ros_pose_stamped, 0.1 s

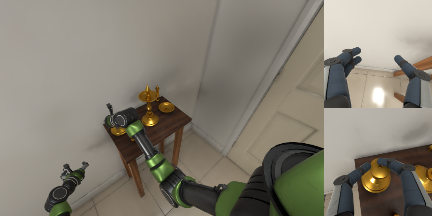R 723 26 913, 81 -4 -58, 7 -98 17, 28, tips 0 -25 144, 12 7 141, -12 34 147. L 621 321 679, 77 28 -58, 34 -94 0, 76, tips 0 47 146, 12 -46 147, -12 -46 147. Base. Camera 112 -28 1478, 69 -26 -67, -36 -93 0
right_pose: {position: {x: 0.7228, y: 0.0257, z: 0.9125}, orientation: {x: 0.886, y: 0.069, z: 0.454, w: 0.060}}
right_gripper: {position: 0.0280}
right_thumb: {thumb_x: 0.0000, thumb_y: -0.0247, thumb_z: 0.1444}
right_index: {index_x: 0.0115, index_y: 0.0067, index_z: 0.1411}
right_middle: {middle_x: -0.0115, middle_y: 0.0342, middle_z: 0.1474}
left_pose: {position: {x: 0.6209, y: 0.3208, z: 0.6793}, orientation: {x: -0.874, y: -0.155, z: -0.453, w: 0.080}}
left_gripper: {position: 0.0763}
left_thumb: {thumb_x: 0.0000, thumb_y: 0.0470, thumb_z: 0.1456}
left_index: {index_x: 0.0115, index_y: -0.0463, index_z: 0.1470}
left_middle: {middle_x: -0.0115, middle_y: -0.0464, middle_z: 0.1470}
base: {forward: 0.0000, left: 0.0000, turn_left: 0.000}

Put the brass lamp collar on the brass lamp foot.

right_pose: {position: {x: 0.7244, y: 0.0306, z: 0.8957}, orientation: {x: 0.884, y: 0.072, z: 0.459, w: 0.056}}
right_gripper: {position: 0.0131}
right_thumb: {thumb_x: 0.0000, thumb_y: -0.0037, thumb_z: 0.1367}
right_index: {index_x: 0.0115, index_y: 0.0066, index_z: 0.1411}
right_middle: {middle_x: -0.0115, middle_y: 0.0020, middle_z: 0.1373}
left_pose: {position: {x: 0.6207, y: 0.3205, z: 0.6796}, orientation: {x: -0.874, y: -0.154, z: -0.454, w: 0.080}}
left_gripper: {position: 0.0765}
left_thumb: {thumb_x: 0.0000, thumb_y: 0.0470, thumb_z: 0.1455}
left_index: {index_x: 0.0115, index_y: -0.0467, index_z: 0.1470}
left_middle: {middle_x: -0.0115, middle_y: -0.0467, middle_z: 0.1470}
